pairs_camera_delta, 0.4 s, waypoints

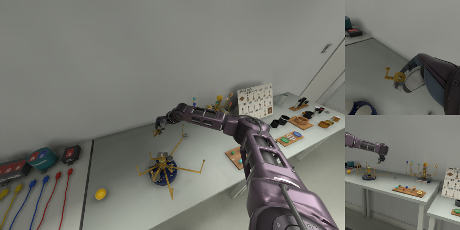R -78 87 647, -31 85 42, -56 -52 64, 15, tips 13 19 104, 12 57 105, 6 37 53, -8 34 48, -18 34 44. Base. Camera 636, 0 -78 -63

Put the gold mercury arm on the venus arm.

position x=+20 y=+36 z=-93 rotation rx=-0.2 ry=-14.0 rz=-11.2 grip=-15 thumb thumb_x=+2 thumb_y=+23 thumb_z=-7 index index_x=+4 index_y=-22 index_z=-8 middle middle_x=+0 middle_y=+1 middle_z=-1 ring ring_x=-1 ring_y=+1 ring_z=-1 little little_x=+0 little_y=+1 little_z=-1 | base forward=+0 left=+0 turn_left=+0.0
